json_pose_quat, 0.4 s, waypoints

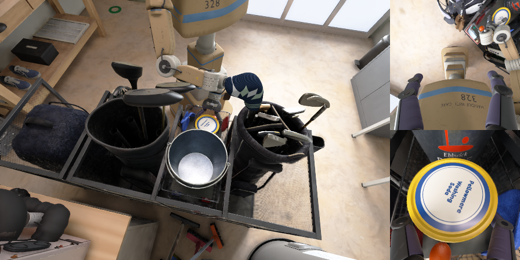R 474 -322 821, 47 -55 -69, -77 -63 -2, 99, tips 0 -61 146, 0 54 147. L 284 -10 1276, 0 0 -100, 0 -100 0, 126, tips 0 75 146, 0 -74 147. Camera 771 -607 1612, -36 26 -90, 54 84 3
{"right": {"position": [0.474, -0.322, 0.821], "rotation": [0.162, 0.830, -0.396, 0.358], "gripper": 0.099, "thumb": [0.000, -0.061, 0.146], "index": [0.000, 0.054, 0.147]}, "left": {"position": [0.284, -0.010, 1.276], "rotation": [0.000, -1.000, 0.000, 0.001], "gripper": 0.126, "thumb": [0.000, 0.075, 0.146], "index": [0.000, -0.074, 0.147]}}

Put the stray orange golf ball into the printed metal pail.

{"right": {"position": [0.467, -0.312, 0.812], "rotation": [0.128, 0.837, -0.395, 0.357], "gripper": 0.112, "thumb": [0.000, -0.065, 0.145], "index": [0.000, 0.064, 0.147]}, "left": {"rotation": [0.000, -1.000, 0.000, 0.000]}}
